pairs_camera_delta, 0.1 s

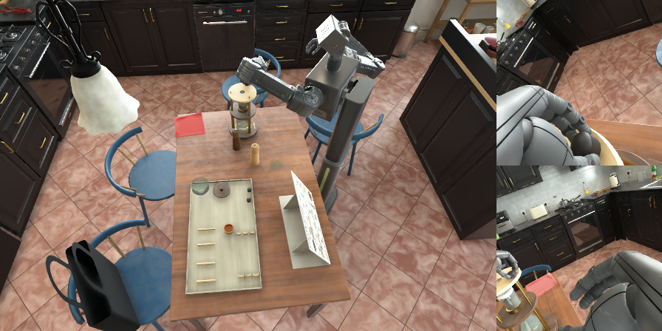R 381 -696 1810, -53 85 1, -79 -50 36, 27, tips 13 20 105, 18 59 106, 3 59 106, -11 60 102, -23 61 92. L -8 -500 1794, 0 59 81, 80 49 -36, 17, tips 14 -25 104, 20 -54 105, 5 -55 104, -8 -34 53, -17 -33 47. Base. Camera 1516, 0 -58 -81

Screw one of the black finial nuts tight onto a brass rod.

R: position x=+1 y=+0 z=+1 thumb thumb_x=+0 thumb_y=+0 thumb_z=+0 ring ring_x=+0 ring_y=-1 ring_z=+0 little little_x=+0 little_y=+0 little_z=+0 | L: position x=+1 y=+0 z=-1 rotation rx=+0.5 ry=+18.5 rz=+24.9 grip=-15 thumb thumb_x=+0 thumb_y=-22 thumb_z=-8 index index_x=-2 index_y=+12 index_z=-3 middle middle_x=+0 middle_y=+11 middle_z=-4 ring ring_x=-1 ring_y=+0 ring_z=-1 little little_x=+0 little_y=+0 little_z=-2 | base forward=+0 left=+0 turn_left=+0.0
